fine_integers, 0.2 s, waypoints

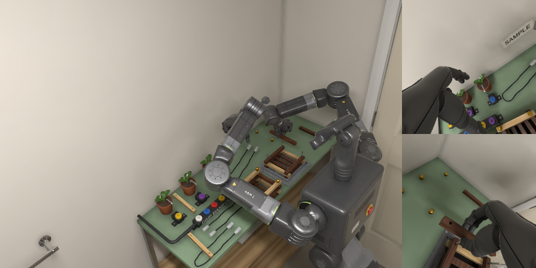R 476 -315 129, 0 -1 -100, 2 -100 1, 12, tips 15 32 124, 23 59 126, 6 60 125, -10 41 57, -21 41 51. L 485 -4 327, 0 0 -100, -100 0 0, 96, tips 15 12 123, 23 -106 124, 6 -106 125, -10 -40 66, -21 -39 60. Base. Camera -375 939 1391, 59 -51 -63, -71 -70 -10
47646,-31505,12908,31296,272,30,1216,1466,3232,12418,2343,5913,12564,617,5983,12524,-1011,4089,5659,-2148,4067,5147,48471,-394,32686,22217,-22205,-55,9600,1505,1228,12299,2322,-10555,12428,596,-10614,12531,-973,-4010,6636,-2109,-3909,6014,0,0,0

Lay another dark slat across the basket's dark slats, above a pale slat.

43348,-22431,15996,31432,408,-38,0,1571,4048,12199,2269,5479,12437,601,5665,12404,-1002,4238,5605,-2095,4044,5143,48441,-421,32770,22216,-22212,-22,9600,1500,1195,12309,2312,-10563,12425,602,-10616,12531,-978,-4034,6621,-2068,-3925,5940,-95,-48,-3
